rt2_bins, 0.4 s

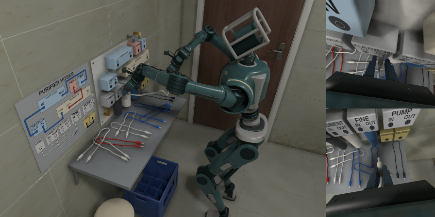R 507 -6 1066, 57 5 -82, 11 -99 2, 13. L 655 231 1045, 60 0 -80, 0 -100 0, 24. Base. Camera -12 1299 1763, 31 -77 -56, -93 -38 1

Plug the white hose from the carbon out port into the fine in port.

0 172 166 120 128 127 129 254 118 128 140 128 129 128 191 128 128 128
